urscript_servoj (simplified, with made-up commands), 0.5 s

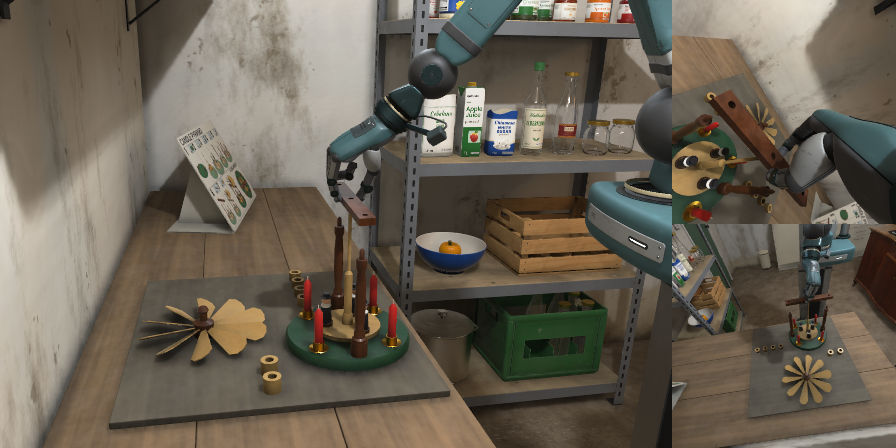R joints 14 13 129 -4 -29, 532 -120 278, 6 -31 -95, 99 15 2, 13, tips 14 25 124, 15 63 125, 6 44 69. Torso joints 712. Camera 608 848 521, -6 -96 -29, -100 5 2
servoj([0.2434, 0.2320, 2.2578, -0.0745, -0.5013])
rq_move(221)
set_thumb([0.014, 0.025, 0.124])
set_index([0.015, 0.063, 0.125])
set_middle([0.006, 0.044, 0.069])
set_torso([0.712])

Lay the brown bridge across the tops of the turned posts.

servoj([0.2479, 0.2489, 2.2604, -0.0945, -0.4683])
rq_move(255)
set_thumb([0.016, 0.030, 0.123])
set_index([0.015, 0.058, 0.124])
set_middle([0.006, 0.043, 0.070])
